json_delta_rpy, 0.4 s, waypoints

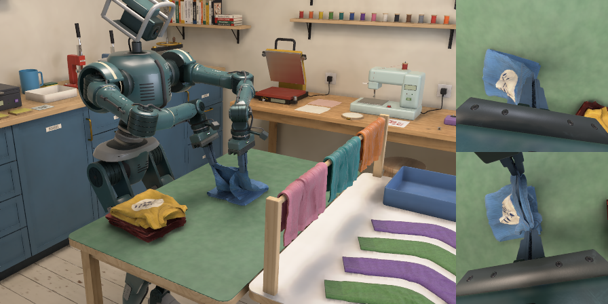R 384 -3 921, 33 7 -94, 2 -100 -7, 3. L 516 1 918, 5 7 -100, 2 -100 -6, 4. Base. Camera 1330 -1343 1534, -52 79 -33, 84 55 0

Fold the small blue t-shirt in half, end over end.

{"right": {"position": {"x": -0.9, "y": 34.5, "z": 34.0}, "rotation": {"roll": -4.5, "pitch": -0.1, "yaw": -0.4}, "grip": 0.00}, "left": {"position": {"x": -1.9, "y": 34.7, "z": 33.6}, "rotation": {"roll": -4.2, "pitch": 0.3, "yaw": 0.0}, "grip": 0.00}, "base": {"forward": 0.0, "left": 0.1, "turn_left": 0.0}}
